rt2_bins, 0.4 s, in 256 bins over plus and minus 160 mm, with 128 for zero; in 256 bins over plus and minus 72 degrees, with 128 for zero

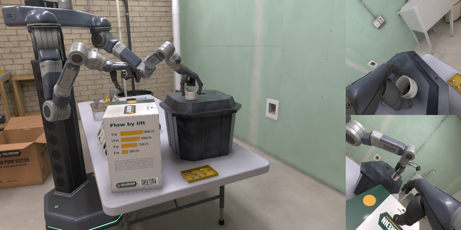R 420 -142 935, 30 29 -91, 66 63 42, 67, tips 15 6 125, 24 88 125, 7 87 125, -10 40 66, -21 39 59. L 630 97 858, 1 0 -100, -83 -56 0, 63, tips 15 -7 124, 24 -85 125, 6 -86 125, -10 -40 66, -21 -39 59. Base. Camera 953 -1107 1107, -32 91 -28, 95 32 -4

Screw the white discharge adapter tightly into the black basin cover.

0 128 128 128 128 128 128 77 128 128 128 128 128 128 128 128 128 128 128 128 128 128 128 128 129 128 128 128 128 120 128 126 128 128 128 128 128 129 128 128 128 127 128 128 128 128 128 128
